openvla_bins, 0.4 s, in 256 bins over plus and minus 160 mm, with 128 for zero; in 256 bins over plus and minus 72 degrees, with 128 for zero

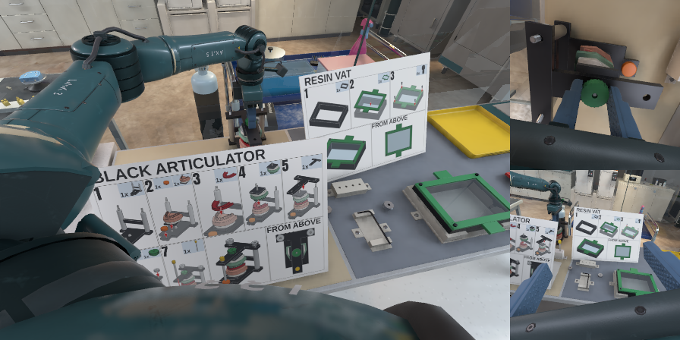R 376 109 96, -24 -58 78, 89 -45 -6, 110. L -11 -143 705, 0 68 74, 13 73 -67, 30. Base. Head 33 47. Camera 1409, 0 -68 -74

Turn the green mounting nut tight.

128 128 128 128 128 128 255 128 127 126 128 129 129 60 128 128 128 128 128
